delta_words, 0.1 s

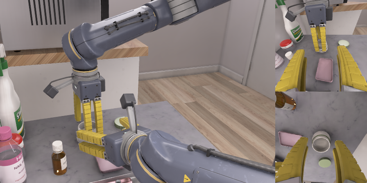R -126 400 621, 0 100 0, -46 0 89, 77. L -72 360 535, -52 31 80, 84 0 54, 90. Camera 443, 1 42 91, 100 -3 0

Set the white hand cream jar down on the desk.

R up 11 close 1 L right 0 tipaway 0 close 1
